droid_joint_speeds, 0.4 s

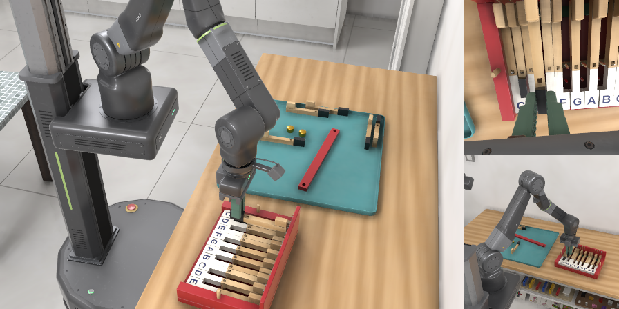R joints 35 48 86 0 46 -26, 444 -345 99, 0 0 -100, -15 -99 0, 11. Torso joints 483. Base. Camera 610 -1197 965, -16 76 -63, 98 20 -1

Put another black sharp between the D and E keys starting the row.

[0.00, 0.09, 0.02, 0.00, -0.10, 0.00, 1.00, 0.000, 0.000, 0.000, 0.000]
